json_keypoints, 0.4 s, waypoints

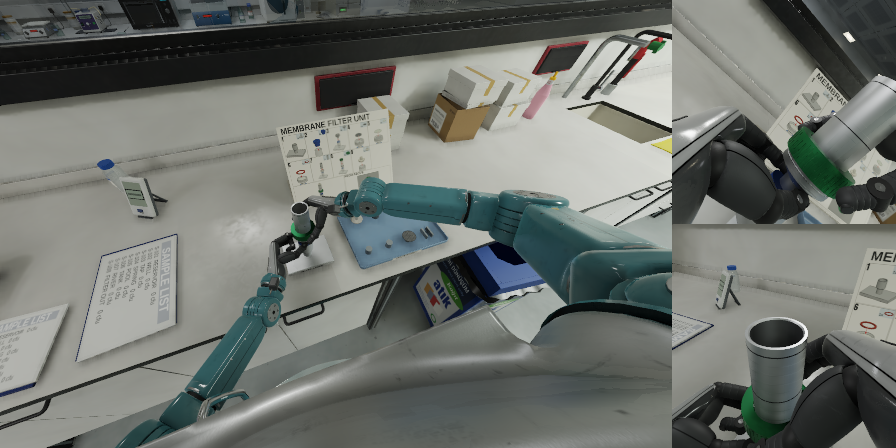R 482 -64 154, -13 62 -77, 98 20 -1, 75, tips 15 2 124, 22 92 125, 4 92 125. L 480 -55 112, 37 -93 -2, -93 -37 -1, 10, tips 16 -29 124, 16 -63 126, 7 -45 65. Base. Camera 93 -25 652, 59 -20 -78, -33 -95 0
{"right": {"points": [497.4, -138.4, 246.5, 435.4, -73.1, 154.0, 528.6, -54.5, 153.6], "thumb": [14.8, 1.7, 124.4], "index": [21.6, 91.9, 125.1], "middle": [4.5, 91.5, 125.2]}, "left": {"points": [435.7, 56.3, 114.6, 466.3, -60.7, 111.7, 494.3, -49.5, 111.9], "thumb": [15.6, -28.8, 124.2], "index": [15.6, -63.3, 125.9], "middle": [6.6, -44.8, 65.1]}, "base": [0.0, 0.0, 0.000]}

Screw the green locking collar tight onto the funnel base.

{"right": {"points": [532.1, -125.1, 247.0, 448.2, -92.4, 154.6, 524.7, -35.9, 153.9], "thumb": [15.2, 1.0, 124.4], "index": [21.5, 92.0, 125.0], "middle": [4.5, 91.6, 125.2]}, "left": {"points": [435.6, 56.2, 114.9, 470.8, -58.9, 112.1, 489.3, -51.5, 112.2], "thumb": [17.6, -34.3, 123.0], "index": [16.6, -55.6, 123.9], "middle": [6.5, -44.2, 64.6]}}
